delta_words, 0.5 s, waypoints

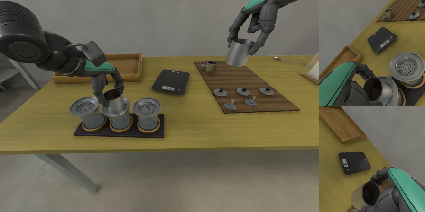R 232 113 363, 0 100 0, -35 0 94, 49, tips 15 15 124, 24 80 125, 6 78 125, -10 43 56, -22 42 50. L -143 237 296, 3 100 2, -32 3 -95, 50, tips 15 -12 124, 24 -78 126, 6 -77 125, -10 -43 56, -22 -41 51. Base. Head 0 24. Camera 529, 0 69 73, 100 0 0

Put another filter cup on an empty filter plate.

R right 0 close 15t501514498i499491499m500493499r500500500l501500500 L right 0 open 14t500508500i500490500m500489500r500501504l500500502 B500500500
